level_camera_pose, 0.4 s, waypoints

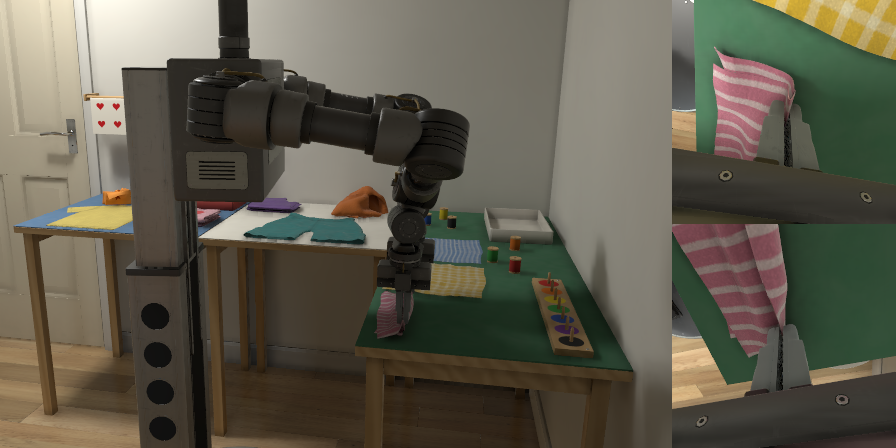R 149 531 1266, 0 100 0, 98 0 -18, 2. L 183 531 1447, 0 100 0, 98 0 -19, 3. Base. Camera 1332, 0 25 97, 100 -1 0
R537633566500600500598500482002 L546633612500600500598500481003 B500500500

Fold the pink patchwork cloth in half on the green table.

R542637566500600500598500482000 L550637611500600500598500481006
